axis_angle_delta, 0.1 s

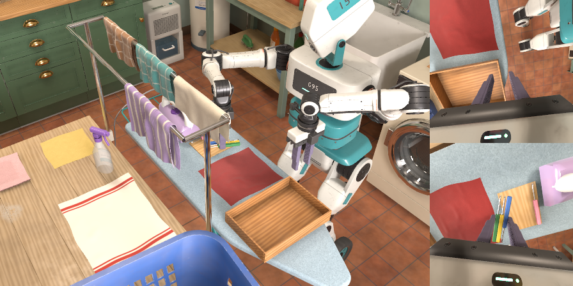R 472 -163 943, 0 0 -100, -51 -86 0, 35. L 389 170 1017, 0 0 -100, -99 12 0, 44. Base. Camera 1356 843 2102, -49 -58 -66, -76 65 -1

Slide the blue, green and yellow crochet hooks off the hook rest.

right position: 0.1 1.9 0.3; rotation: 0.00 0.00 -1.00 7.5; gripper: 3.2
left position: 0.0 0.0 0.1; rotation: -0.68 -0.73 -0.09 0.1
base: 0.0 0.0 0.0
